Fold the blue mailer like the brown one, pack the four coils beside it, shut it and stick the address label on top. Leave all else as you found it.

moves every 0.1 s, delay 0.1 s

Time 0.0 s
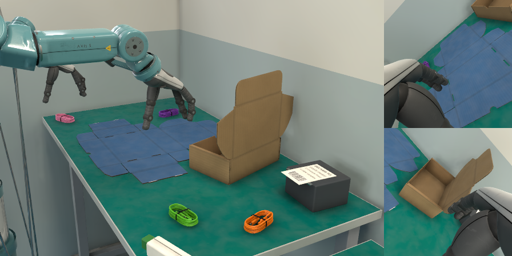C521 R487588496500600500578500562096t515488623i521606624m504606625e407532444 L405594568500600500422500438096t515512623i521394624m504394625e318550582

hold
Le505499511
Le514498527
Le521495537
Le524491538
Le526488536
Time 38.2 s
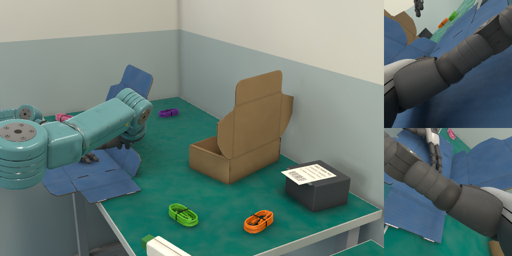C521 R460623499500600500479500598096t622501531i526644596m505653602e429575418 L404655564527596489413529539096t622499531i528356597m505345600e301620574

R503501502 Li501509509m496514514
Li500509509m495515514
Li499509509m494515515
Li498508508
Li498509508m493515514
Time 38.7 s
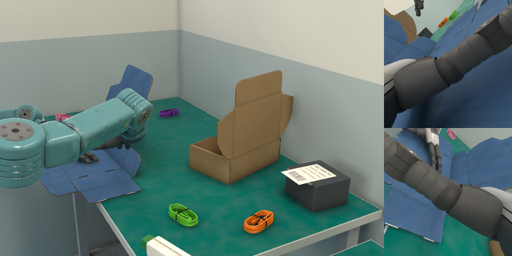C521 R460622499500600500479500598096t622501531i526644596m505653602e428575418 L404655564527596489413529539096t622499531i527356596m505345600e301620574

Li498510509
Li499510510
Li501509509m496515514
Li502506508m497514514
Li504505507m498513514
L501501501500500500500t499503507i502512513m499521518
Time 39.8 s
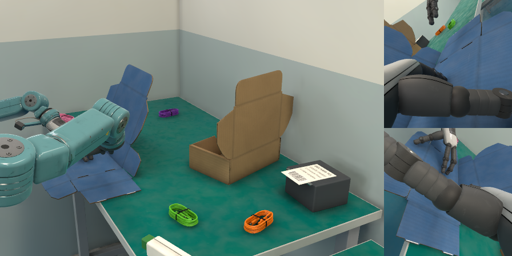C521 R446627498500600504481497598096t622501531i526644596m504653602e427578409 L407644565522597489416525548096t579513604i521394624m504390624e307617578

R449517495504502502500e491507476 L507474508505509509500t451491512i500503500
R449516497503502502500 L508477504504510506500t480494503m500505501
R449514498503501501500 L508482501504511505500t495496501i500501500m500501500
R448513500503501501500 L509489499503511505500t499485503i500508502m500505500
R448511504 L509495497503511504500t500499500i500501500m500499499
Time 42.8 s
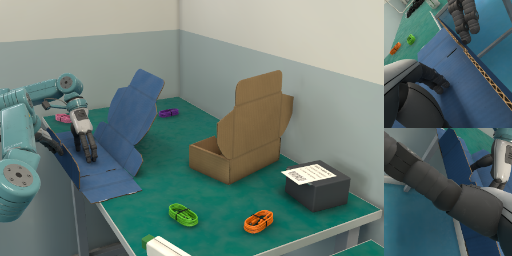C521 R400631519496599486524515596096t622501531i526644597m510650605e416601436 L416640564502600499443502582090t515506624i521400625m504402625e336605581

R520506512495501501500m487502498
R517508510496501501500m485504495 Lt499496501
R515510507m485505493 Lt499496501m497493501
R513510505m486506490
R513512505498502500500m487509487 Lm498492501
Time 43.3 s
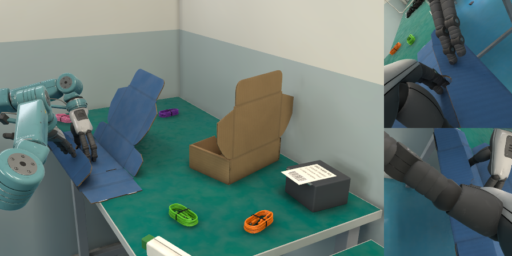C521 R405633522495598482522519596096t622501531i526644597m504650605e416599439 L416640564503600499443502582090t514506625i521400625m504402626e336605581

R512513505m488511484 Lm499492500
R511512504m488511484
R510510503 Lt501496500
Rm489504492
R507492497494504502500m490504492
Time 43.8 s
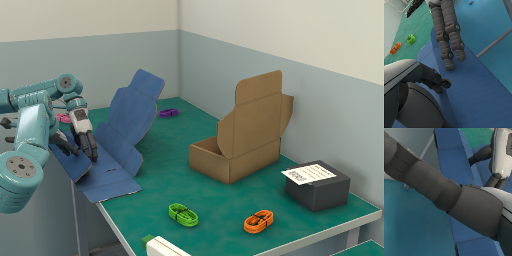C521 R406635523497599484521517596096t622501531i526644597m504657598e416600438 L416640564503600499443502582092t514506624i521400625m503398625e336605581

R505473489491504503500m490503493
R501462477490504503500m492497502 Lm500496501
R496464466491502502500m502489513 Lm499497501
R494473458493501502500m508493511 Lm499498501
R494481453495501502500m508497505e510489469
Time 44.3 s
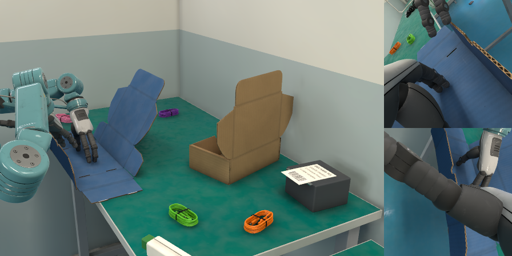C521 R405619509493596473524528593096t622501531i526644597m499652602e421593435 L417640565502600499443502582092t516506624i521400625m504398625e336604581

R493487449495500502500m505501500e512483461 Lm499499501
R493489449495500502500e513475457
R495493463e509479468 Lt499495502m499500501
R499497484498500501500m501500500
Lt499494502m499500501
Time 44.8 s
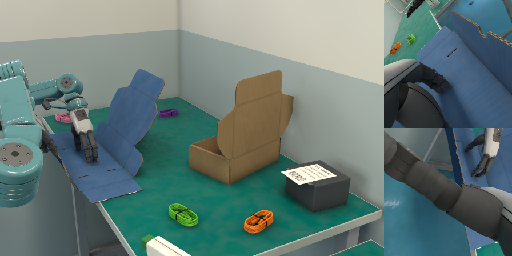C521 R402613488492594468524533591096t622501531i526644597m504653602e426585419 L417640564502600499443502582092t515507624i521400625m504399625e336604581

Lm499500501
R501501501 Lt499494501
R500501502 L497516502m499501501 B501499500
R497501504 L494516504t499494500 B502496500
R495501505 L492516506m499502501 B504493500
R493501506 L490516507 B505491500
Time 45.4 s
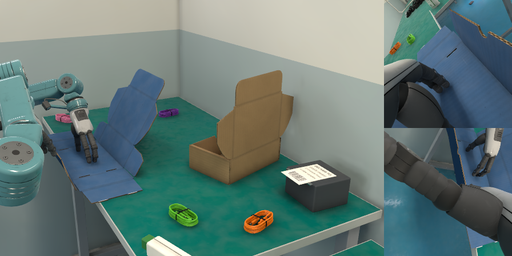C521 R401613488492594467524534591096t622501531i526644597m504653602e427585419 L417640564502600499443502582092t515507624i521400625m504398625e336605581

R492501507 L489515507t499493501 B506490500
R492501508 L488515508m500503502 B507490500
R493501507 L489515507t499491502 B506490500
R495501506 L492515506 B504492500
R496501504 L494515503m499503502 B502496500
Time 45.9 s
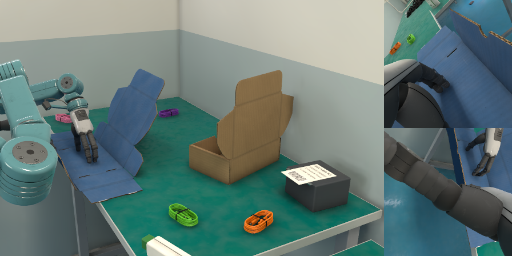C521 R402613488492594467524534591096t622501531i526644597m504653602e431585421 L417640564502600499443502582093t516508624i521401626m505400625e336605580

R499501502 Lt498489502
L498515501
hold
Lt498489502
Lm499504502
hold
Lt498488502
Lm499505501
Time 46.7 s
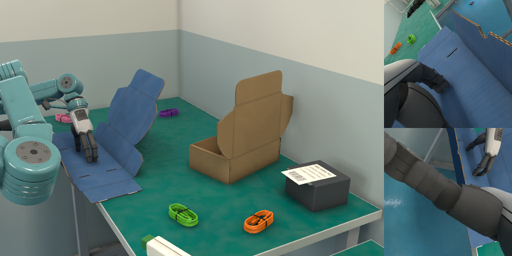C521 R402613488492594467524534591096t622501531i526644597m504653602e432585421 L417640564502600499443502582092t515507624i521401626m504399625e336605580

Lm499506501
hold
R502502501 L501502501500500500500
R503511494 L500507501500500501500t499487502
R504522485 L500514501500500502500m500506501
R508530487 L498517500t499492501m500503500
R514535499
R515536507 Lt499492501m501502501
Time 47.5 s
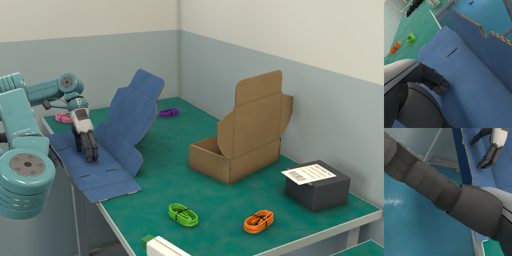C521 R403621484492594467524534591096t622501531i526644597m504653602e431589414 L417640565502600499443502582087t515504625i521401626m503403625e336605580

R513534507 Lt499492501m501501501
R517522506 Lt499493501
R523507507500499500500 Lm501500502
R528497510499495500500 Lt499494501
R531494513498491501500
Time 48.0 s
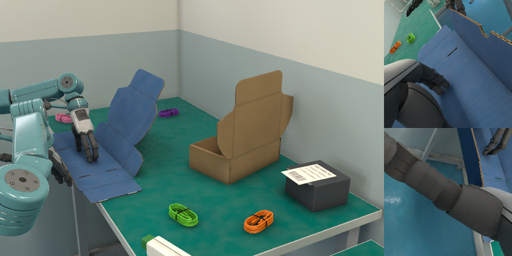C521 R413634487492594466522534591096t622501531i526644597m505653602e429592412 L417640565502600500443501582087t515504625i521401626m504403625e336605580

R530494517497489501500m499501499 Lt499495500m501499501
R527495521497488500500m498501499
R522495524497488500500m497501500 Lm501498501
R517496526497488500500m496501500 Lt499496501
R511497527498488500500m497501499 Lm501498501
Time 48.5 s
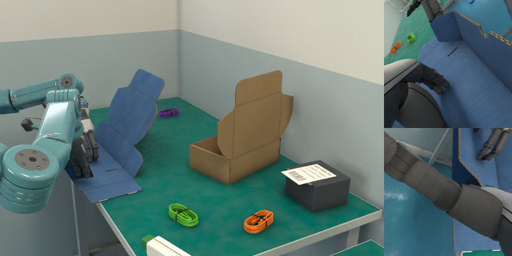C521 R426631495498592461504539592096t622501531i526644597m504653603e431588422 L417640565502600500443502582088t515504624i521401626m504402625e336605580

R507497527498488500500m499501498 Lm501497501
R509501530497489499500m502506493 Lt499497501
R513505534497489499500i501501498 Lm501496501
R507506530498489499500i502502497m502504495
R497503522498489499500i502503496m501501499 Lt498498500m501495501
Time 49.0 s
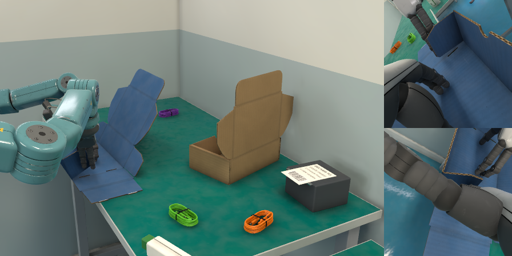C521 R432630512508590456483544588096t622501531i526642598m504656599e428583443 L417640565502600500443501582087t515504625i521401626m504403625e336605580

R490501514498491499500i502504496
R488501510499493500500m500499501 Lt498499500
R490502506499496500500i500501499m500499501 Lm501494501
R492501502i499498502m500498501 Lt498500500
R501484496502503501500i499499501m500499501
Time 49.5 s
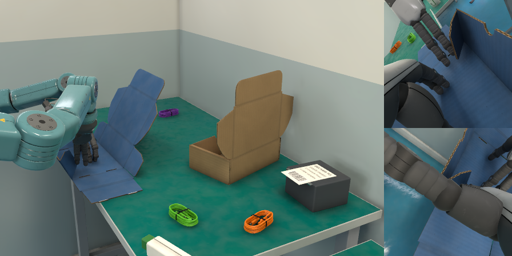C521 R427631517515588455473547584096t622501531i527646594m504655601e426582449 L417640565502600500443502582087t515504625i521401626m504403625e336605580

R511465489505507501500i499498501m500499501e513485481 Lm501493501
R522462480507510502500i500497503 Lt498501499
R530473471508511502500i500498502 Lm500492500
R535490463509511502500i501500501 Lt498502499
R538504460509510502500
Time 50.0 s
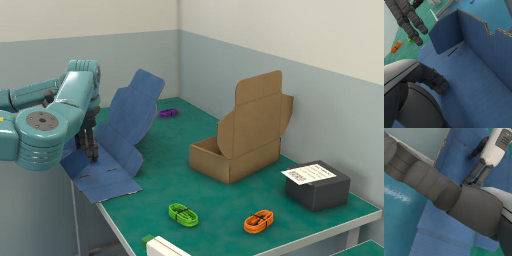C521 R434617509508592463483538591096t622501531i526642597m504653602e432578437 L417640565502600499443502582088t515504624i521401626m504402626e336605580

R541516467507508502500i500501499 Lt498503500
R545523478505506501500 Lm501491500
R547528490504504500500
R548530499503503500500
R545528509 Lt499503499
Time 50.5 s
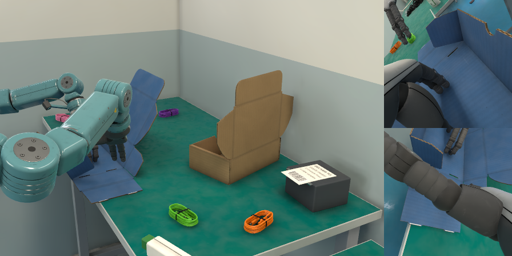C521 R458626495501597475495525597096t622501531i527644597m504653602e433583421 L417640565502600500443501582089t515504625i521401626m504401625e336605580

R541524519
R530520529 Lt499504499
R515516538
R499512538 Lm500492501
R484508526
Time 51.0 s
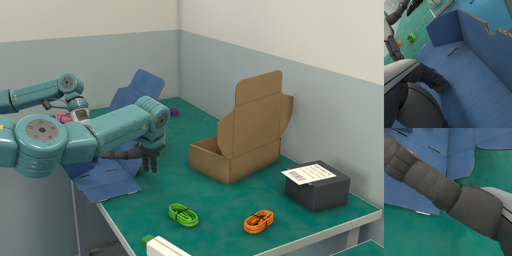C521 R473637507500597476496524597096t622501531i526644596m504653602e428579446 L417640565502600499443502582091t515506624i521401626m505400625e336605580

R476505510 Lt499502499
R478502498i501500500e507513472 Lm499494500
R482498492499500500500i502500500
R481496490497500500500i503500500 Lt500501500
R477495492496499500500i503500500 Lt500500501
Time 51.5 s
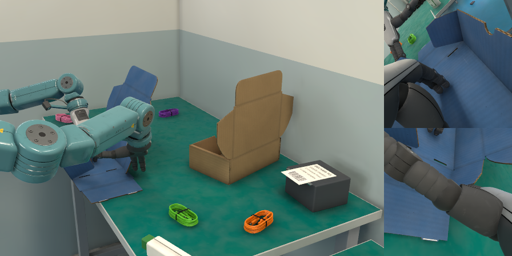C521 R462637509501597475497525597096t622501531i526643597m504653602e430584435 L417640565503600499443502582092t514508624i521401626m504400625e336605580

R475495497496499501500i503500500
R475495502496500501500i502500500
R476495507496500500500i500500501 Lt501500500
R477495512496500500500i498500500
R479496517496500501500i497500500 Lm500494501
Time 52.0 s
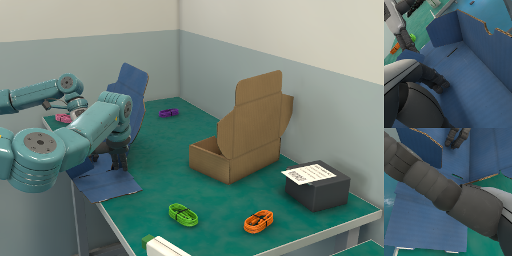C521 R449634508502595468497532595096t622501531i528643597m504653602e430585434 L417640565503600499443502582092t514507625i521401626m504400625e336605580

R477496520496501501500i497500499 Lt501499499
R470493520496504500500i499501498
R469492520496505500500i502501497
R479494522496505501500i503501498m501501499
R492498524496505501500i502500500m502502498 Lt501498501
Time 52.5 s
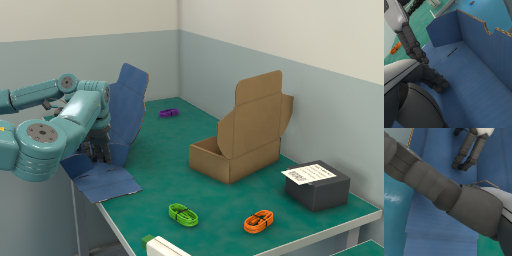C521 R434630517499592461502539592096t622501531i525643596m503652603e427583445 L417640565503600499443502582092t514507623i521401626m504400625e336605580

R500501522497504500500i501500501m503503497 Lm500495501
R503502518498503500500 Lt502498501
R505502513m502502497 Lt502497501m500495501
R502496506501501500500m500502497
R495480496502503500500m498503495e508492490 Lm499496501
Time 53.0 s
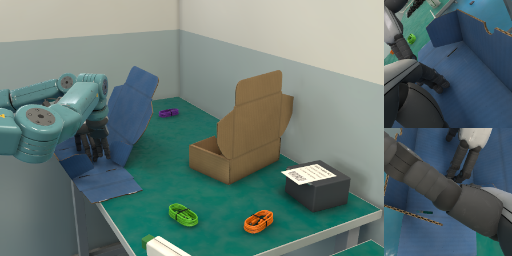C521 R434630526496590457508543590096t622501531i527644596m506655601e423581455 L417640565503600499443502582092t515507624i521401626m504400625e336605580

R492473490501504500500m495501497
R495483493m494498501 Lt502497501
R499496498m495495505
Rm498494508 Lt502496501
Rm502495507 Lm500497501
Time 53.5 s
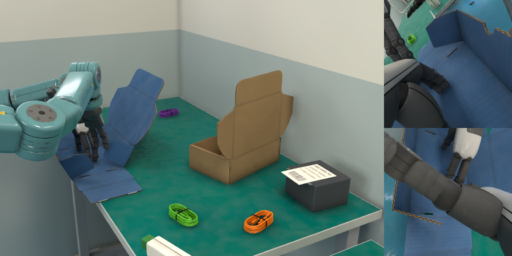C521 R431622523495591459511541590096t622501531i527644596m501654600e426578451 L417640565503600499443502582092t515507624i521401626m504400625e336605580

R502502501500500500500m504498503
R501500500m504503498
R495489491501503500500m503505495 Lt502495502
R489476481502506500500m502506493
R487470473502508500500m501502497
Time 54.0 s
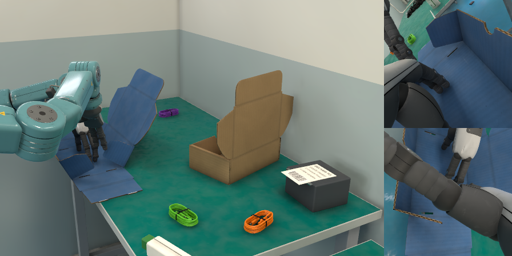C521 R429618521494592460514540591096t622501531i527644596m505653603e429578446 L417640565503600499443502582092t515506625i521401626m504400625e336605580

R487472472502508500500m500503496 Lt502495501
R491483481
R497494493m499503496
Lm499498501
hold
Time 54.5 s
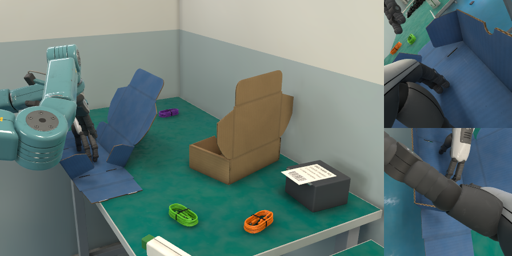C521 R424609511492593464522537590096t622501531i527644596m505654601e432577439 L417640565503600499443502582091t515506625i521401626m504400625e336605580

R502502502500501500500t498495513i498491510m500487512 L497514500t502499500i500497500m499495500
R502503509504506501500t483486545i495463527m500448523 L495497503500498503500t503503499i500494499m499490500
R502505518508511501500t458482568i494460527m500451520 L491475507500495503500t503504499m499489500
R501505522510514501500t429487569i496470517 L485457511501492502500t502506499m500493500
R500505521510515501500t409503549 L477453514502490502500t499504499m501501500
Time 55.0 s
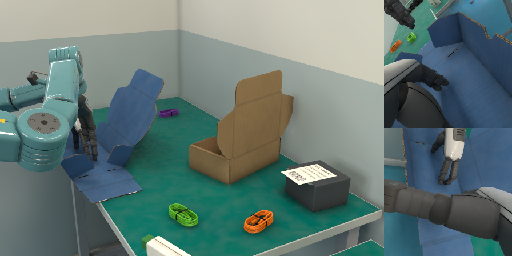C521 R425610516487595472531531590096t596485588i522609623m504606626e431579440 L414633567500600499440500580096t517509624i521395624m503390625e333602583

R501506521510515501500t434509525i500493502m500501500 L470461516503487504500t498502500m501504500
R502506522510515501500t463506507i500499500m499500500 L464469519505485506500t498501500
R501506522511514500500t491503501m500499500 L460473520505484508500
R500506521511514500500t496501500m500499500 L459474519505483508500
R500506521510515501500i500501500 L458477517505483507500
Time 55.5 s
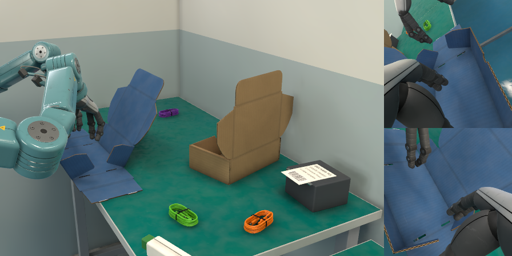C521 R425613529481598494554515583096t517490624i521602625m504603625e428585442 L396614576490599506422488561096t516512623i521395624m504393625e318594592

R500506521510515501500 L455481515505484507500
R500506521510514501500e494509506 L451490510504487507500
R500507520510514501500 L449500504503489507500
R501507520510514500500 L452506501502490506500
R500508519509513500500 L456507499501492505500e456487494
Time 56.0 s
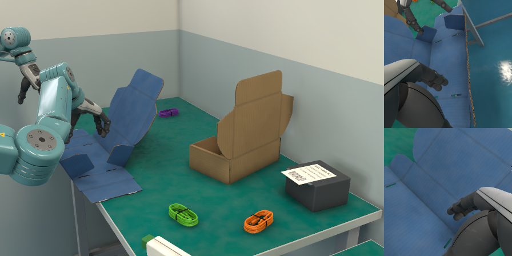C521 R425615541480596518574503567096t515491624i521602625m504603625e424590446 L370609582476597510411474538096t515512623i521395624m504393625e293581596

R499514518509512501500 L457507497501493505500e467513485
R498524519509511501500 L453509497502491506500e468526478
R497534519509509501500 L458508499502492506500e471518480
R495543515507505502500 L476505500e483505490
R496543509504502502500 L493502501500499502500
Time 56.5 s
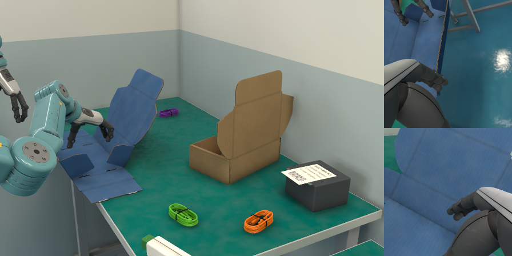C521 R424627551483592536586495551096t515491624i521602625m504603625e416600449 L348612581468594509409466524096t515512623i521395624m504393625e278588588

R499535503
R500524500
R500518499
R499515499500500500500
R499515500t500501500
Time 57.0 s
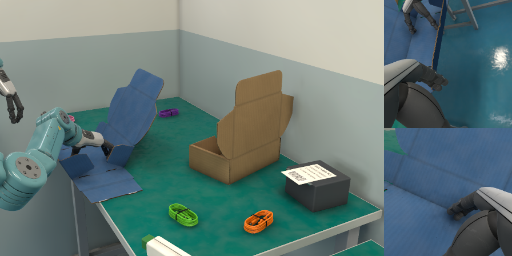C521 R424640553483590540586494550096t515491624i521602625m505602625e413605448 L347612580466594509409465524096t515512623i521395624m504393625e278588588

hold
Rm498501501 L501501501
hold
Rt499503501
hold
Rm498502502 L502501503
Rt498504501
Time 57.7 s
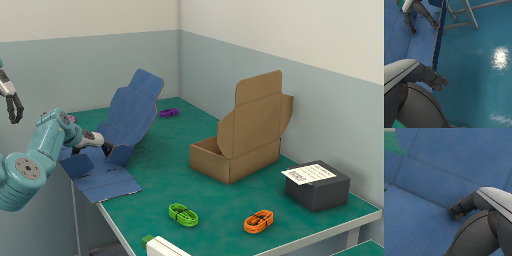C521 R424640553483590540586494550096t516490624i521602625m505602625e413605448 L347612581466594509409465524096t515512623i521395624m504393625e278588588

hold
Rm498502502
hold
Rt498504501 Lt512503499i501492497m500490498
Rm498502501 Lt515513494i502491496m500481494
Lt514519491i503492497m501481494
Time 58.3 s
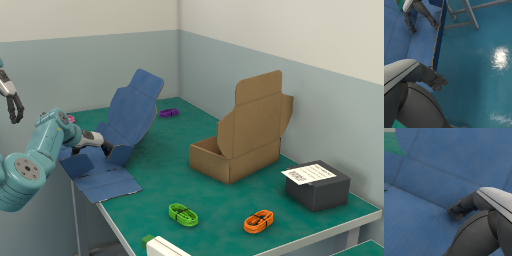C521 R424639553484590540586493550096t515491624i521602625m504602626e413605448 L347612581466594509409465524096t521514623i522391623m504388625e278588588

Rm498503500 Lt511516490i502493496m501482491
Rt499505500 Lt510510493i501493496m500483490
Lt511506494i501492495m500485491
Rt499505501 Lt509503497i501488493m500490494
Rt499505501 Lt512501496i501488492m500493496
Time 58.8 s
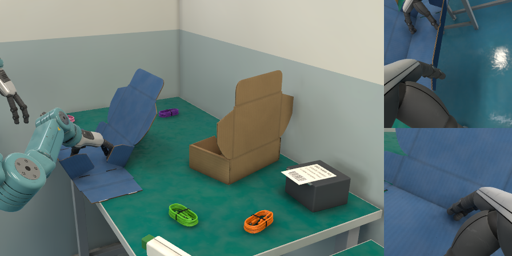C521 R423639553483590540586494550096t515491623i521602625m504603625e413605448 L347612581466594509409465524096t541531612i524380617m504359611e278588588

Rm498502501 Lt511502495i501490492m500494496
Rt499506501 Lt513504492i501494494m500494496
Lt513501494i501493495m500495496
Lt511499495i501494494m500495495
Rt499506501 Lt511499495i501494494
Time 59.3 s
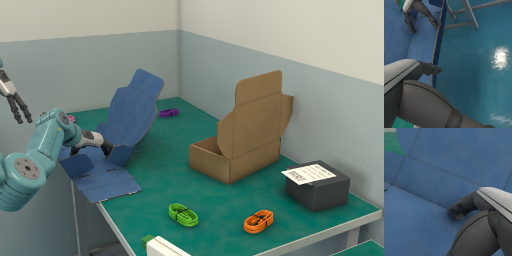C521 R423639553483590540586494550096t515491623i521602625m504603625e413605448 L347612581466594509409465524096t560530606i526368609m504350605e278588588

L501503502t512499493i501492492m500498498
L496514506t510499494i501491490
L492528510t511498493i500494493
L498535511t510498494
L509536511t509498494i500499499
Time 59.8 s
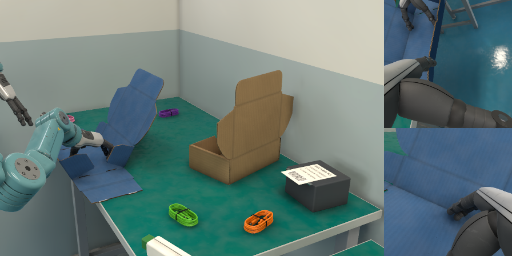C521 R423639553483590540586494550096t515491623i521602625m504603625e413605448 L345618582467594509409465524096t575529597i527358598m504347602e276592585

L513536510t509498493
L512534509t511498491
L514521512t510497491
Rm499501501 L518506518500501500500t509498490
L523497521500505500500t509500487
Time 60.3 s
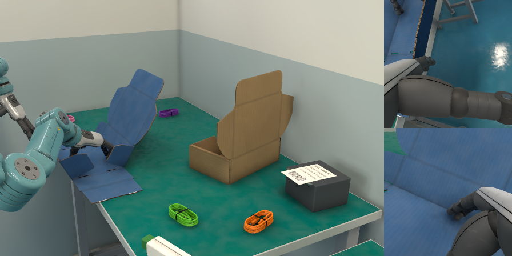C521 R423639553483590540586494550096t515491623i521602625m504603625e413605448 L350634587466594509410465524096t592520588i527357597m505347602e277595584

L526495522501510501500t508498490e529491518
L529495518501512502500t507497492m499499499e536496515
L531495514501512503500t507496491m497498498e539502511
L532495508501511502500t508495488m496497497e540507506
Rt500505501 L532496502501511502500t508495487m496497497
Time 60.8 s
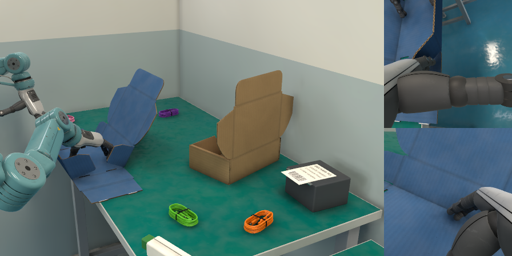C521 R423639553483590540586494550096t515491623i521602625m504603625e413605448 L365631597465592516417461540096t606517571i527357597m504347602e297593592

Rm499500501 L529496497502512502500t506496489m498498497
L528498493502512502500t505496490m501499498
L531502494502512502500t505495489m504496495
R500515500m498500501 L535506495501512502500t505495489i500498498m503496495
L528505492501511502500t504495490i501497497m501497497e530500496
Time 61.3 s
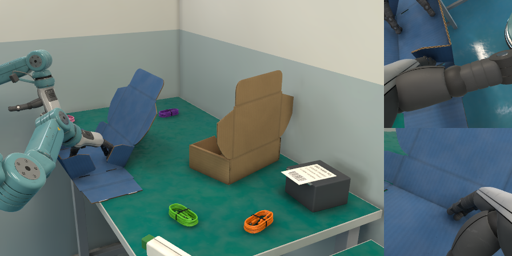C521 R423639553483590540586494550096t515491623i521602625m504603625e413605448 L379630596465590526428457554096t615511554i526358598m503346602e313596592

L516503486502510502500t504495489i501497496m500501501e516495500
Rt499506501 L506501485502509501500t503495487m500503503e506496501
L501502486501507500500t503496488i502495493m500503503
L499502489500504500500t501498490i502495493
L498500494i502495493
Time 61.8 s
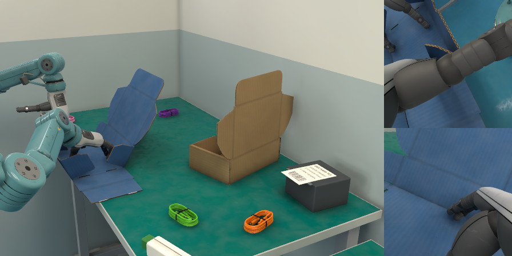C521 R423639553483590540586494550096t515491623i521602625m504603625e413605448 L387630589468588535440453564096t622499538i527356596m504346601e322595591

L497483505498497499500i502496493e494486509
L496464518496492497500i501498496e490471516
L492463532494490495500e482468517
L488475542493489493500i499501502e475476512
L485492550493489492500i499502503e472484508
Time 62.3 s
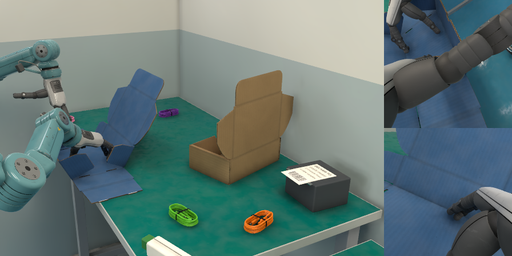C521 R423639553483590540586494551096t515491623i521602625m504603625e413605448 L383618596470592526431460560096t622499532i528351590m504347602e315584597

L485505553494490493500i499502503e476491504
Rm498499502 L493516553496492494500i499503504
L504524551497494495500i499503504
L515529547498496497500
Rt498505501m498499501 L523531542499498498500i500502502
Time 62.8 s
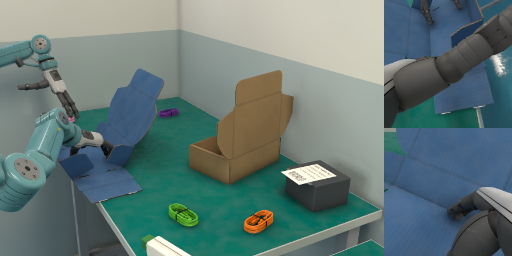C521 R423639553484590540586493550096t515491623i521602625m504603626e413605448 L380623622478597513418475552096t622499532i527355596m504347602e314583597

L527526531
L527520521501500500500
L527515516
L530514508
L537514493
